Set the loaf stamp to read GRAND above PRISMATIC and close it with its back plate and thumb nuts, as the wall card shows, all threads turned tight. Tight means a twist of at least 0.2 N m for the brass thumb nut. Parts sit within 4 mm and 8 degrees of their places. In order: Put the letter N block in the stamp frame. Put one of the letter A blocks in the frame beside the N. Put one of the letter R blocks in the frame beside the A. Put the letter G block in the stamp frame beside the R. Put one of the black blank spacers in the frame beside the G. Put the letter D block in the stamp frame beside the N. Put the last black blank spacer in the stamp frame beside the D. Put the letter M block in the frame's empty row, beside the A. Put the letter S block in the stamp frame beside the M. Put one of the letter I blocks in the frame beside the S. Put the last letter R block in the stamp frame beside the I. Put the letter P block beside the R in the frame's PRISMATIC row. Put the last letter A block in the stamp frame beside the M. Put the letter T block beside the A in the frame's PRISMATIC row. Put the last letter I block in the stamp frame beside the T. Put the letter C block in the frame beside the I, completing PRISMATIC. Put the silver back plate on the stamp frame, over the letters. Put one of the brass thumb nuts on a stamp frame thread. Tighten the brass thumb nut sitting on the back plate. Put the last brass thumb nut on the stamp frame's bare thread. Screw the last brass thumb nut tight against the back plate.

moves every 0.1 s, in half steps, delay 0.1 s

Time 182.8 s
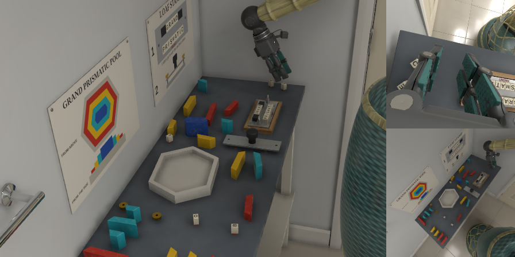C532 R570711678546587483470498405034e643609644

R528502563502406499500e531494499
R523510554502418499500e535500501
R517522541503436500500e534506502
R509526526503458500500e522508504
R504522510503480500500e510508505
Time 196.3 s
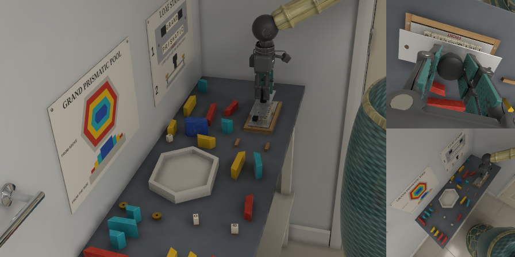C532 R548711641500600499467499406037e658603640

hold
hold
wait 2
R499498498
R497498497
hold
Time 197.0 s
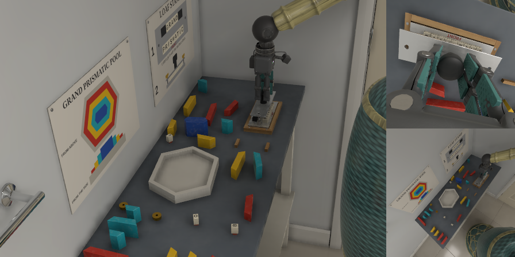C532 R548711641500600499467499405037e658603640

hold
hold
R500500500
R502504499
R502506499
R502506499502498499500
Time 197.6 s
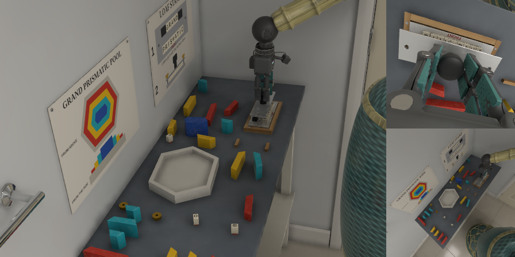C532 R548712641500600499467499405037e658603640

R499508498
R499508498
R499508498
R502506499
R502506499
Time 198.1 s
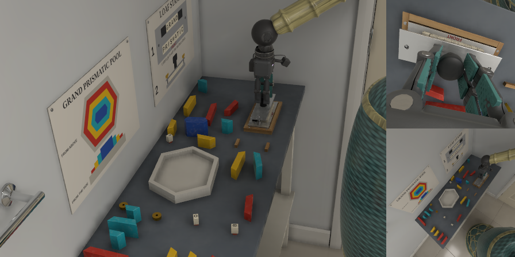C532 R548715641500600499468499405037e656603640

R499506498
R499508498
R499510498
R499498498500500500500
hold
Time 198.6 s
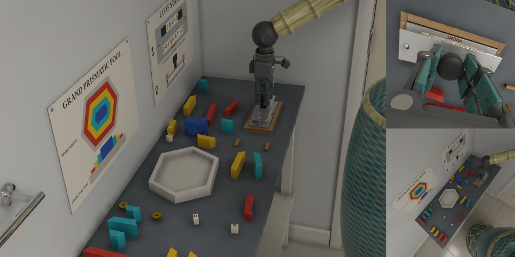C532 R548716641500600499468499405037e656604640

hold
hold
hold
hold
R500490500
R502482499501500502500
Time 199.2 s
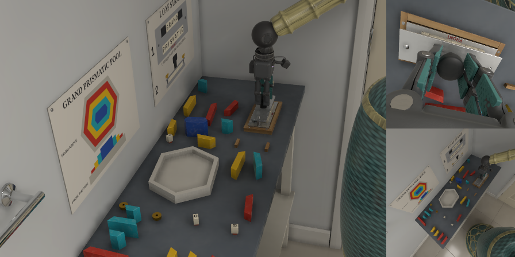C532 R548716641500600499468499405037e656603640

R500478497
R500480497
R500486500
R500494500
hold
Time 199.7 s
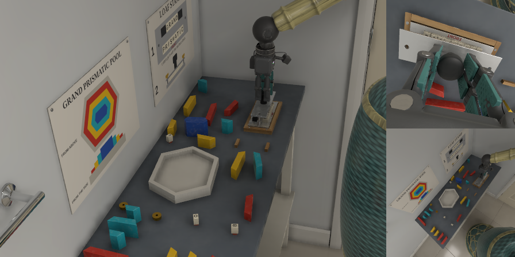C532 R548712641499600499468499405037e658602639

hold
R499500498
R499504498
R500506500
R500508500
R500508500
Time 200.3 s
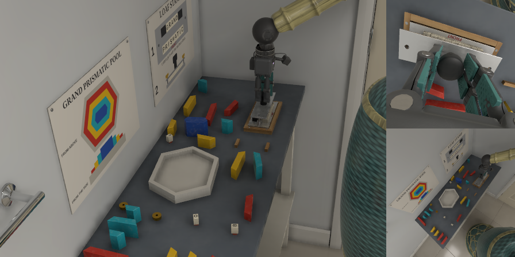C532 R548713641500600499468499405037e657602639

R500506497
R500506497
R499508498
R500508500e497510505
R500506500
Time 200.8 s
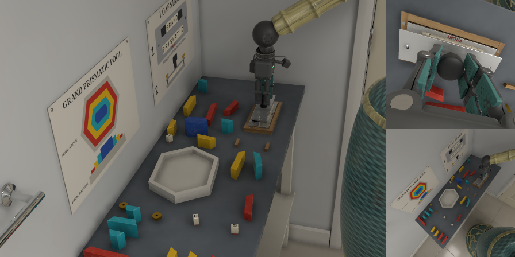C532 R548716641500600499468499405037e656602640

R500506500
R499506498
R499504498
hold
hold
hold
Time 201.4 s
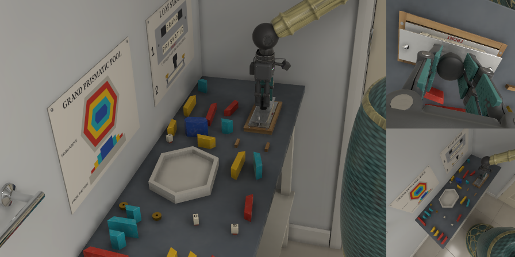C532 R548717641499600499468499405037e656604640

R500502500500502500515
hold
hold
hold
R500496497
R500486497
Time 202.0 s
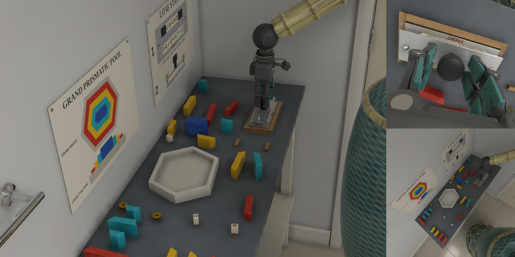C532 R548718641499600499468499405052e656604640

R499476498
R499462498
R497456497500498500488e512490492
R490470485e498492494
R480490467499496498500e476490494
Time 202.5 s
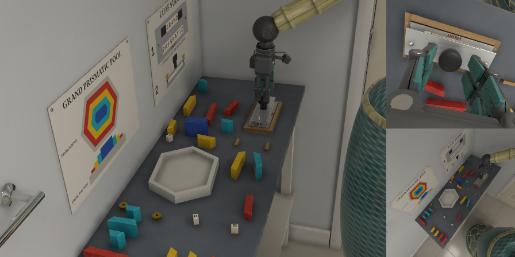C532 R548710641499600499468499405051e658601639

R455500436500492497500e444482490
R434498406502490499500e420476484
R424498388500488500500e405472479
R419500382498486501500e397474473
R418500381498486501500e393478468
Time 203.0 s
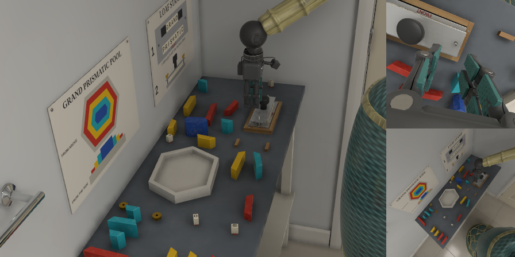C532 R535709622500600499475500403040e642596635

R418502381498486501500e393484465
R418500381498486501500e394486460
R419500379498486501500e394492454
R419500379498486501500e394496451
R418498381498486501500e396498447
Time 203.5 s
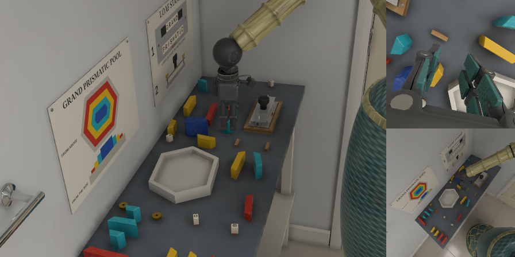C532 R513709589500600499488499401040e612591624

R418500381498486501500e395502443
R418500381500486503500e399508439
R418500381500486503500e402512436
R418500381498486501500e404516432
R416498382498486501500e406520428
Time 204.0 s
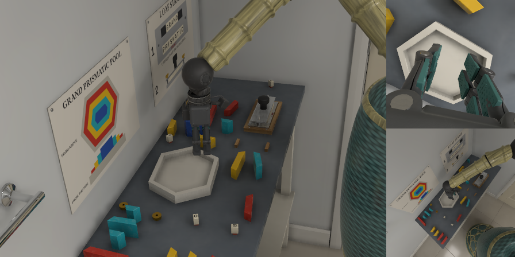C532 R491709556500600499502499400040e583592607

R418500381498486501500e410524424
R418502381498486501500e413528422
R422510385500486503500e416534422
R430528402500488503500e424540428
R443544419498492501500e433546439
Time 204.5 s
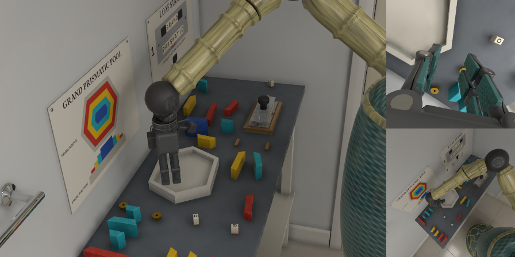C532 R469709524501600499515499401040e558599586

R464554452498494501500e453542461
R483556480e471532482
R496540498e486520496
R500522500e494508500
R500508500e498502501
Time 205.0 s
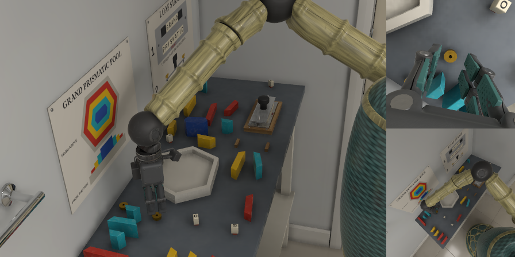C532 R461722512501600499520499402040e546609576

Re500500503
hold
hold
R500500500
hold
R501500502
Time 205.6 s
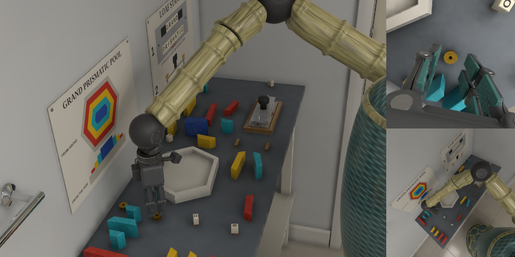C532 R461723512500600498520498402040e546609576

hold
hold
R500500500
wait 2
R500506500
R500516500
R500530497
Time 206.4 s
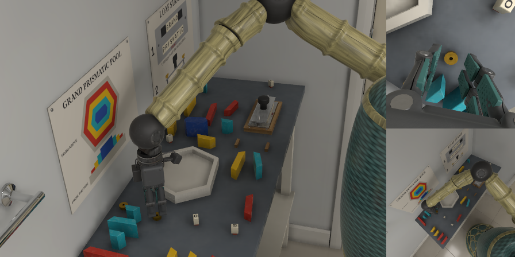C532 R461724512500600498520498402040e546609577

R500540497
R500532500
R500520500e494514502
hold
hold
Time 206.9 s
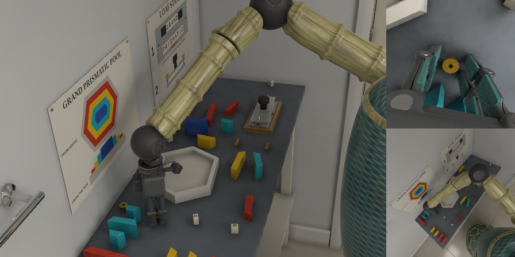C532 R461732512500600498520498402040e544613576

hold
R500500500500500500472
hold
hold
hold
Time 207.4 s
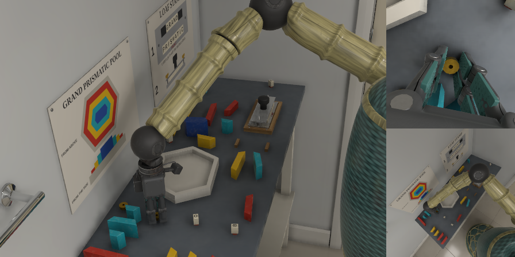C532 R461732512500600498520498402022e543613576

hold
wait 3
R502492499
R504478502500498500500
R512450514500490500500
R525426532500476500500e540466542
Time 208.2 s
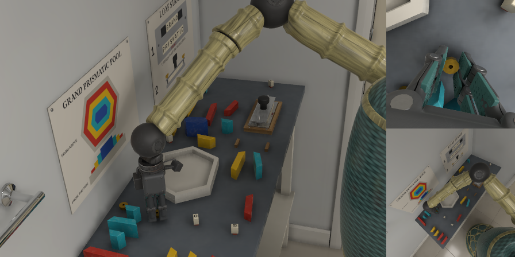C532 R461729513500600499521499402022e544612576

R545420561500456500500e561468579
R565432590500436500500e579478606
R577458608500424497500e585496619
R583480611500418497500e588514622
R584496612500416497500e591524620
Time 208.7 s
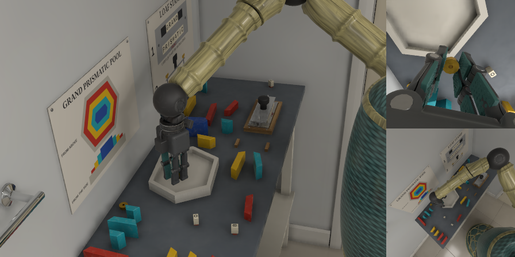C532 R477712534499600499568499427022e562605598

R586500614502416499500e595530613
R584500615502416499500e603534607
R585502614502416499500e608538597
R584502612502416499500e613538590
R584502612500416497500e616540582
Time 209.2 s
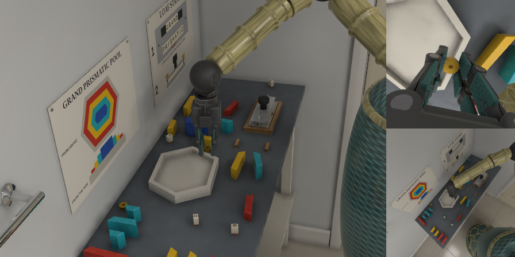C532 R500712565499600499600501497022e590613629

R584502612500416497500e621542572
R584502612502416499500e624544564
R584500612502418499500e622544553
R582502609502420499500e622542543
R580504608502420499500e622542534
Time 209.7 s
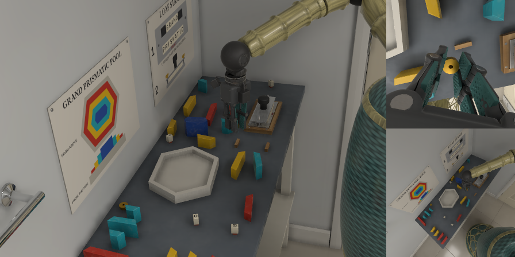C532 R523712596499600498573502569022e624624648

R579502606502422499500e619544527
R571512594502430499500e605544520
R560524578502440499500e583540513
R537528552502460499500
R518522524502482499500
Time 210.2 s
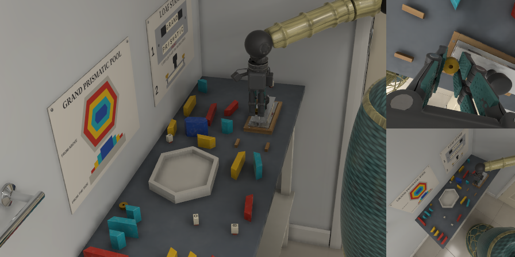C532 R541716621499600499517502598022e654636655

R505512506502494499500
R500504500
hold
R500500500
hold
R500502500
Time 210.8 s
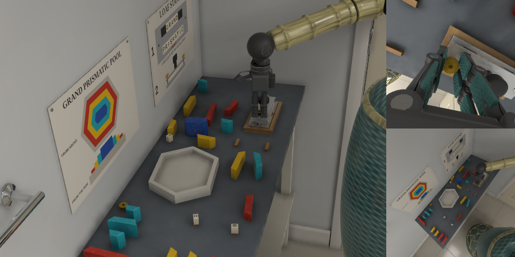C532 R543718623500600499513501599022e657638655

R500506500
R500508500
R499508498
R499508498
R499510498
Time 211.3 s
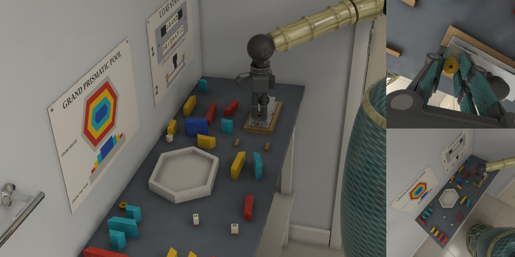C532 R543720623500600499513501599022e656639655

R499508498
R500506500
R500504500
hold
hold
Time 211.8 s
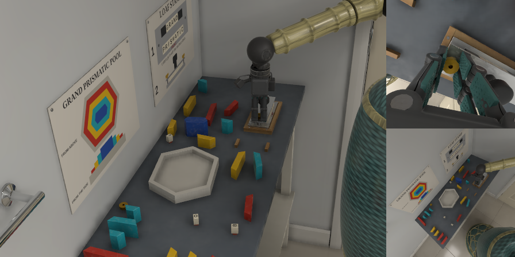C532 R542722623500600499513501599021e656639656

R500502500500524500500
R500502500500550500500e500500500
R500502500500574500500
R500502500500592500500e497492497
R500502500500600500500
